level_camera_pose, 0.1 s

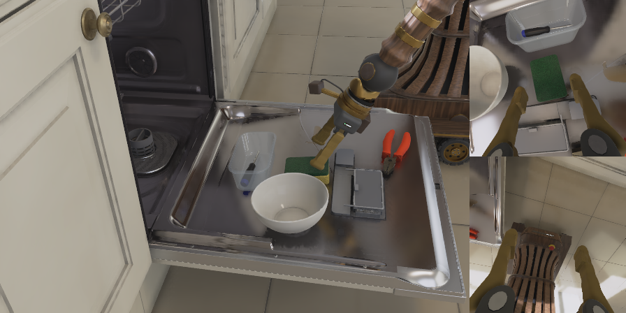R 209 360 1450, 0 100 0, 20 0 98, 100. L 151 616 883, -48 87 8, 16 0 99, 76. Camera 687, -3 58 82, 100 5 0
R552590613500600500520500598100 L538654471452587508516500599076

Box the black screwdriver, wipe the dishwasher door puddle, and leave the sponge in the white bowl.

hold
